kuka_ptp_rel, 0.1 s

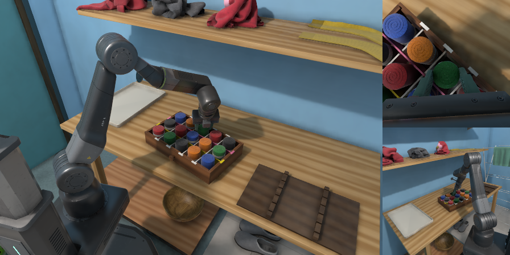R joints 45 37 76 27 59 -78, 472 -378 84, 40 15 -90, 34 -94 0, 51. Torso joints 322. Base. Camera -441 -540 768, 78 19 -60, 24 -97 1

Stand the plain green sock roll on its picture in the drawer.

GRIP(73.7)
